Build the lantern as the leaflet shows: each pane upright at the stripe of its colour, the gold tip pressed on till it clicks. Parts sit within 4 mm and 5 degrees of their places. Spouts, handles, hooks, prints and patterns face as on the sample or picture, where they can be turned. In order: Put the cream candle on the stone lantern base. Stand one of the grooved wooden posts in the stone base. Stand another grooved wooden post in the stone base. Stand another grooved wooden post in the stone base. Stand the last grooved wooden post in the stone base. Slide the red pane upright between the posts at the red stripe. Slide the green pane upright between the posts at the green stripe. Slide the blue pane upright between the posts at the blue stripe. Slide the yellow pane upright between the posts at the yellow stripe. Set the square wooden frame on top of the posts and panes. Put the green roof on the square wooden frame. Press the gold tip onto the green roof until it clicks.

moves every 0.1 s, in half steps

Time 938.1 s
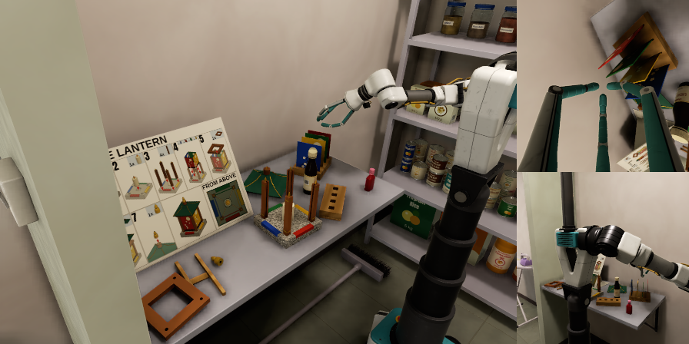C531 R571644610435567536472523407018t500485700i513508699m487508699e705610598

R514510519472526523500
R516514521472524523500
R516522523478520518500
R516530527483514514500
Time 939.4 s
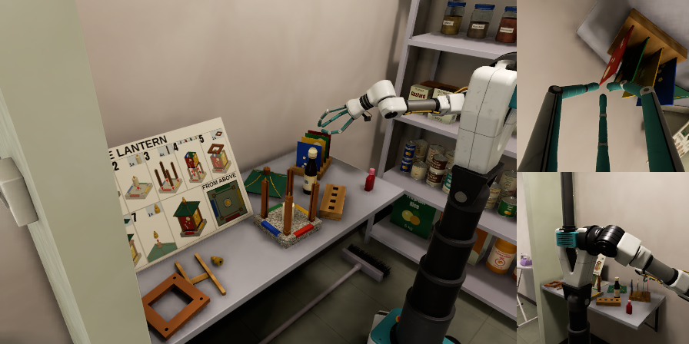C531 R573655617432564535455501411018t500485700i513508699m487508699e713617593

R492542501
R494534501
R496526498
R496516498
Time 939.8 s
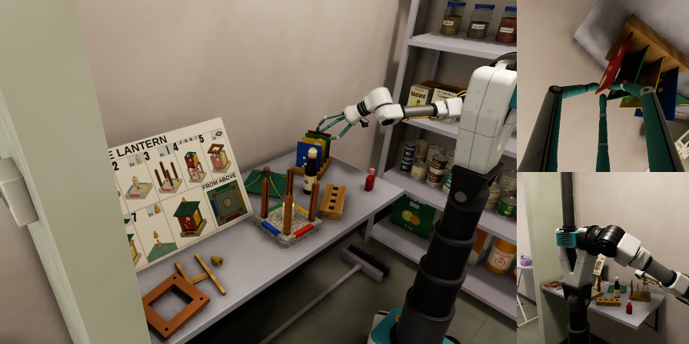C531 R572661617432564535456502410018t500485700i513508699m487508699e712619591

hold
R500500498
hold
Rt500503500i498499500m501499500
Rt500505500i496498500m503498500
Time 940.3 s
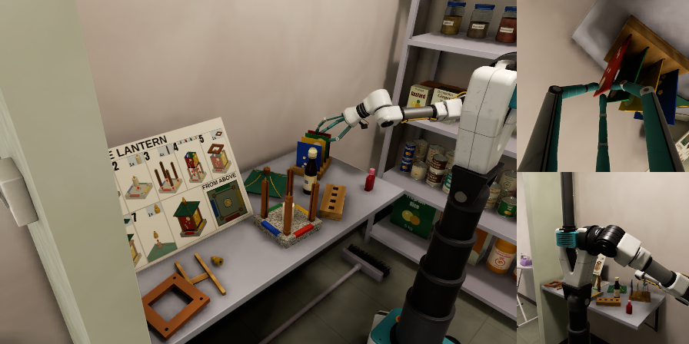C531 R572663617432564535456502410017t500485700i513508699m487508699e712620591

Rt500505500i496498500
Rt500505500i496498500m503498500
Rt500505500i496498500m503498500
Rt500505500i496497500m503498500
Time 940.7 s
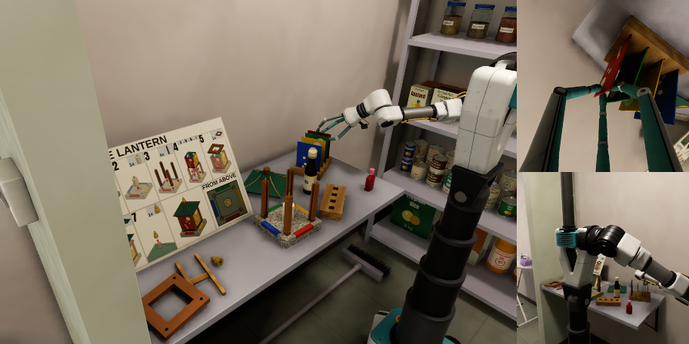C531 R572663617432564535456502410007t500492700i508505700m491506699e712620591

Rt500500499i500499500m504498500
Rm504497500
Rm505497500
Rm505497500
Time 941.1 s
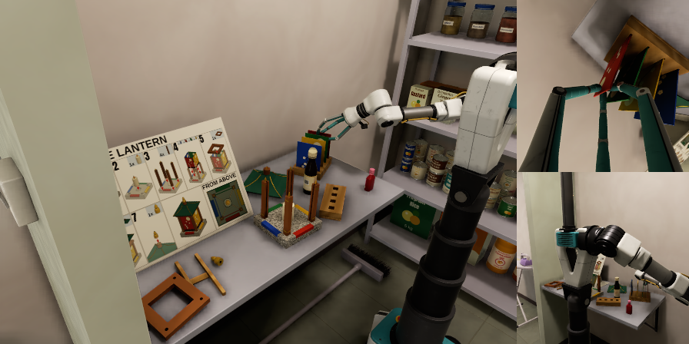C531 R572663617432564535456502410005t500490699i508505700m495504700e712620591

Rt500504499i495497498m504497498
Rt500508497i490494496m508494495
Rt500512496i486492494m512492493
hold
hold
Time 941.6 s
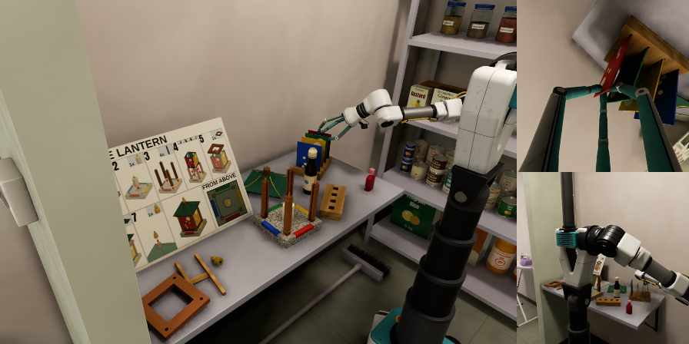C531 R572663617432564535456502410000t500492699i505504699m497504699e712620591

hold
hold
R500496498
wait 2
R500478496
R500456496
R500422496
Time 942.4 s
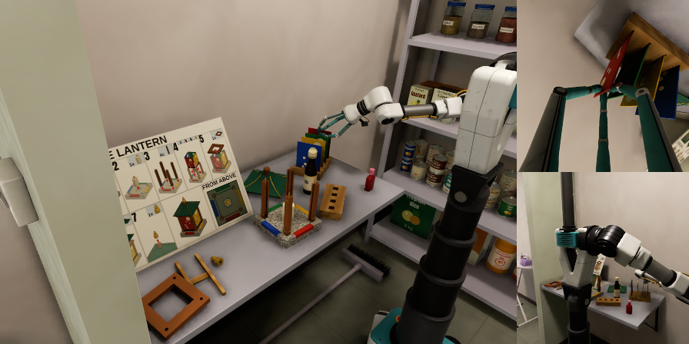C531 R572660617432564535456503410000t500492699i505504699m497504699e712619591

R500398496500496500500
R500374498500490500500
R500368498500484500500
R499374494500480500500
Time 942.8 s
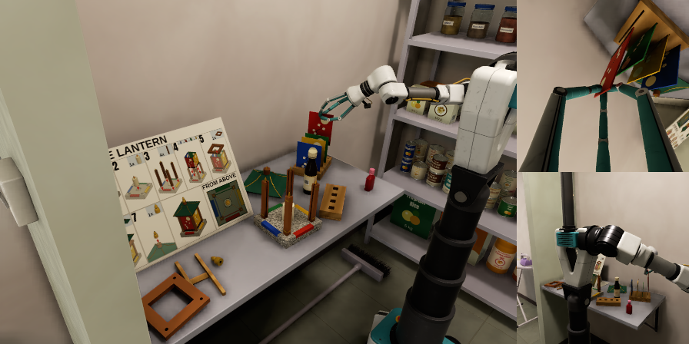C531 R572638617430564531461503408000t500492699i506504699m497504699e712610597

R499388488500478500500
R496402478500478500500
R493412468500478498500
R490424457500480498500
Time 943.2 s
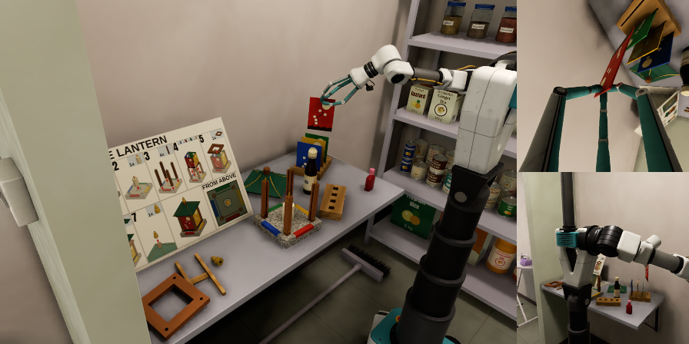C531 R571622613427564522474503404000t500492699i505504699m497504699e712600601

R487432447498480500500
R484446435498480500500
R481456425498480500500
R478468414500478500500
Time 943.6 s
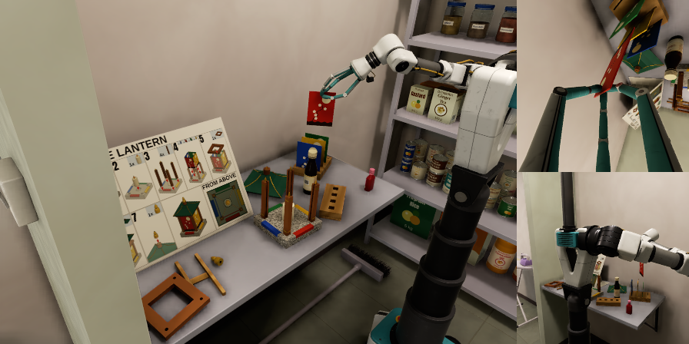C531 R568613602425564513485502401000t500492699i505504699m497504699e709595603

R475476404500476500500e474490506
R472484390500474500500e466498505
R469490382500472500500e458500504
R468496374498470500500
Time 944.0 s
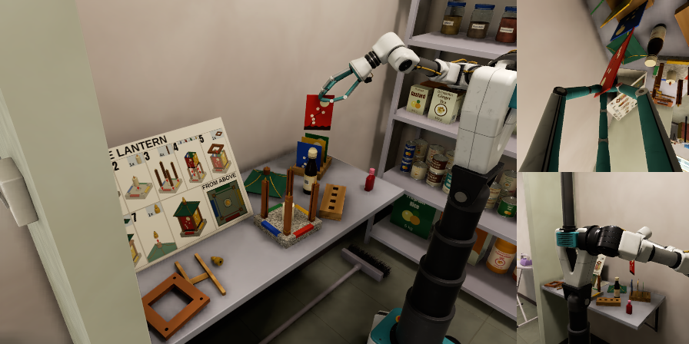C531 R563610583424564501501502400000t500492699i505504699m497504699e702595604

R466498371498470500500
R466498369498468500500
R466498367500468500500
R466498367500468500500
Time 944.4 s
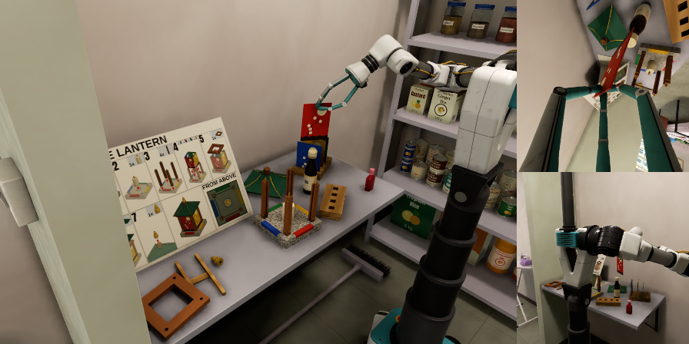C531 R557610560425564486519501402000t500492699i505504699m497504699e690597604

R466496367498468500500
R464498369498468500500
R464498369498468500500
R464500369500470500500
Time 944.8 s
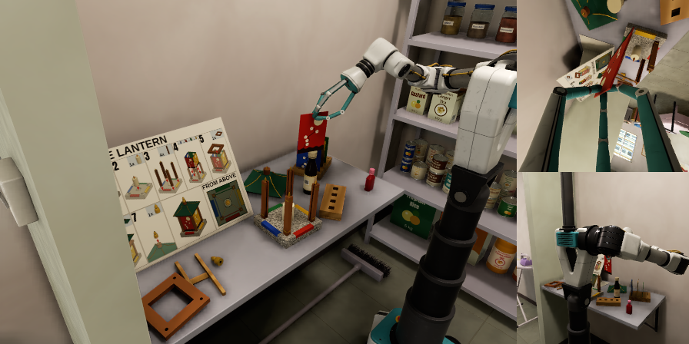C531 R551610536429564472537500407000t500492699i505504699m497504699e676598602

R466498367500470500500
R464498367500470500500
R464498367498470500500
R466498367498472500500
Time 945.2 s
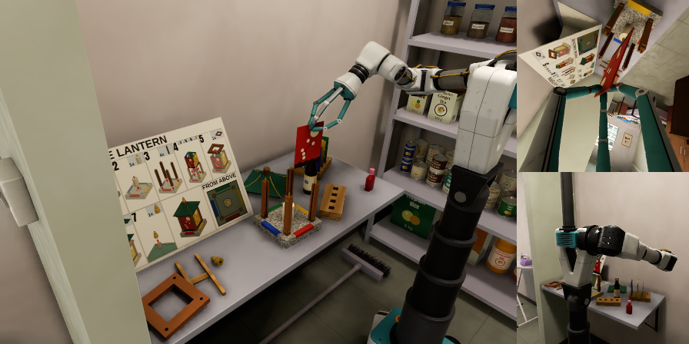C531 R545610513435564459553500415000t500492699i505504699m497504699e659598597

R466500373498476500500
R471506386500484500500m511493495
R478514410
R487522441
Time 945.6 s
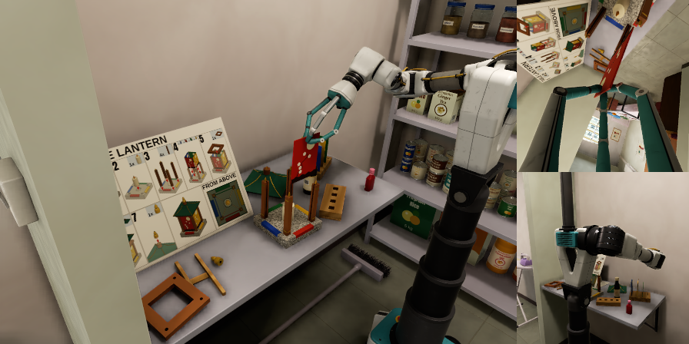C531 R540612494439564453561500421000t500493699i506504699m497504699e644599590

R495526470
R501520490
hold
hold
